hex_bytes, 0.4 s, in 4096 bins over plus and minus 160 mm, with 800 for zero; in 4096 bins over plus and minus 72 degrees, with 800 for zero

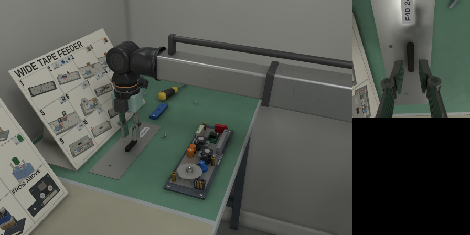R -132 509 795, 0 100 0, 93 0 -36, 23. Base. Camera 561, 0 50 87, 100 0 0

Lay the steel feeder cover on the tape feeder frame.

8017FF918800800800C16800800800
